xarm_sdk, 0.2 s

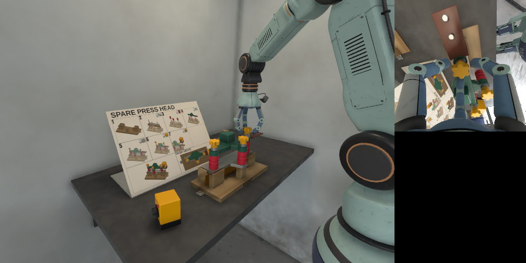R 308 -257 178, -1 0 -100, -45 89 1, 47, tips 0 -31 146, 27 16 147, -27 16 147. Base. Camera 140 510 391, 44 -85 -29, -89 -46 1
arm.set_servo_cartesian([308.3, -257.3, 177.8, 179.5, -0.3, -153.3])
arm.set_gripper_position(280)
arm.move_thumb(0.0, -30.9, 146.2)
arm.move_index(27.3, 16.2, 146.8)
arm.move_middle(-27.5, 15.5, 146.9)
base.move(0.0, 0.0, 0.0)

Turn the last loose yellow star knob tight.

arm.set_servo_cartesian([307.9, -257.2, 177.9, 179.5, -0.3, -148.7])
arm.set_gripper_position(282)
arm.move_thumb(0.0, -30.9, 146.3)
arm.move_index(27.2, 16.2, 146.8)
arm.move_middle(-27.4, 15.4, 147.0)
base.move(0.0, -0.1, 0.0)
